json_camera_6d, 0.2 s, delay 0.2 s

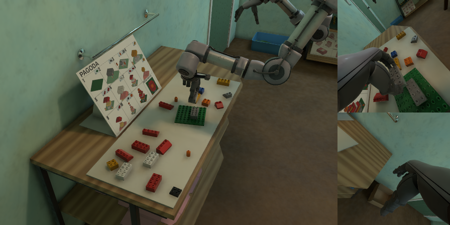R 434 -510 1698, 3 75 66, -91 -25 33, 96, tips 15 -12 123, 26 105 124, 5 106 125, -16 106 122, -40 102 103. L 110 -80 1347, -1 81 59, -26 57 -78, 58, tips 14 -8 125, 24 -81 125, 5 -80 125, -12 -42 56, -28 -39 51. Base. Camera 1583, 0 -81 -59
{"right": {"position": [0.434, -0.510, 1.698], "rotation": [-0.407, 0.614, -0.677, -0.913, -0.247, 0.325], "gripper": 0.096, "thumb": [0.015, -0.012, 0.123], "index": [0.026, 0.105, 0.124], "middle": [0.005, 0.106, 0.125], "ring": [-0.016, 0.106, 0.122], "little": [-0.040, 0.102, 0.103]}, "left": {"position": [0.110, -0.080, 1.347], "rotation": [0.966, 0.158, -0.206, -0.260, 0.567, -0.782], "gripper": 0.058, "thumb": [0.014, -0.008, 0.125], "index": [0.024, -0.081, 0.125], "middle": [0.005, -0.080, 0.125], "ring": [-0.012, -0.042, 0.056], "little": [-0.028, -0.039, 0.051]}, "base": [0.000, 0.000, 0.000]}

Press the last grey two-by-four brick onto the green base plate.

{"right": {"position": [0.434, -0.510, 1.698], "rotation": [-0.407, 0.615, -0.675, -0.913, -0.247, 0.325], "gripper": 0.096, "thumb": [0.015, -0.012, 0.123], "index": [0.026, 0.105, 0.124], "middle": [0.005, 0.106, 0.125], "ring": [-0.016, 0.106, 0.122], "little": [-0.040, 0.102, 0.103]}, "left": {"position": [0.082, -0.040, 1.331], "rotation": [0.977, 0.139, -0.162, -0.213, 0.572, -0.792], "gripper": 0.043, "thumb": [0.017, -0.042, 0.119], "index": [0.023, -0.063, 0.123], "middle": [0.005, -0.063, 0.120], "ring": [-0.012, -0.042, 0.057], "little": [-0.027, -0.039, 0.052]}, "base": [0.000, 0.000, 0.000]}
